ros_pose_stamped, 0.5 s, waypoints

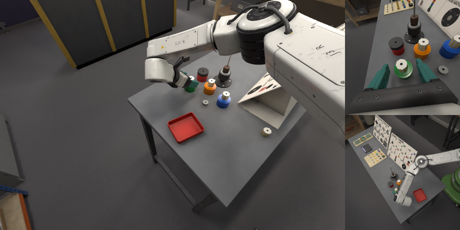R 901 -236 67, 5 -80 -60, -100 -6 0, 72. Base. Head -36 54. Camera 502 152 545, 48 -34 -81, -59 -81 0
pose: {position: {x: 0.9007, y: -0.2361, z: 0.0669}, orientation: {x: 0.652, y: -0.613, z: 0.327, w: 0.305}}
gripper: {position: 0.0716}
base: {forward: 0.0000, left: 0.0000, turn_left: 0.000}
head: {pan: -0.627, tilt: 0.943}

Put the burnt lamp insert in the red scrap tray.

pose: {position: {x: 0.8668, y: -0.3214, z: 0.1165}, orientation: {x: 0.635, y: -0.632, z: 0.315, w: 0.314}}
gripper: {position: 0.0476}
base: {forward: 0.0000, left: 0.0002, turn_left: 0.000}
head: {pan: -0.626, tilt: 0.943}
